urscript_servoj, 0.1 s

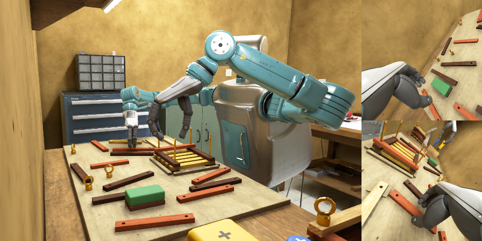R joints 98 39 -74 92 99 -67 -27, 585 -111 46, 0 0 -100, 25 97 0, 34, tips 15 22 124, 21 72 125, 4 72 125. L joints 123 69 -78 95 89 -80 13, 588 380 198, 0 0 -100, -97 24 0, 36, tips 15 -21 124, 21 -72 125, 4 -72 125. Torso joints 133. Base. Camera 788 960 338, -35 -92 -18, -93 36 1
servoj([1.7126, 0.6850, -1.2832, 1.5971, 1.7281, -1.1681, -0.4709]) # right
rq_move(164) # right
set_thumb([0.015, 0.022, 0.124]) # right
set_index([0.021, 0.072, 0.125]) # right
set_middle([0.004, 0.072, 0.125]) # right
servoj([2.1407, 1.2034, -1.3536, 1.6556, 1.5577, -1.3935, 0.2309]) # left
rq_move(160) # left
set_thumb([0.015, -0.021, 0.124]) # left
set_index([0.021, -0.072, 0.125]) # left
set_middle([0.004, -0.072, 0.125]) # left
set_torso([0.133])
set_base([0.000, 0.000, 0.0000])

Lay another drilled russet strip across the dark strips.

servoj([1.6909, 0.6834, -1.2930, 1.6014, 1.7068, -1.1516, -0.4718]) # right
rq_move(189) # right
set_thumb([0.015, 0.029, 0.124]) # right
set_index([0.021, 0.066, 0.125]) # right
set_middle([0.004, 0.066, 0.125]) # right
set_base([0.000, 0.000, -0.0001])
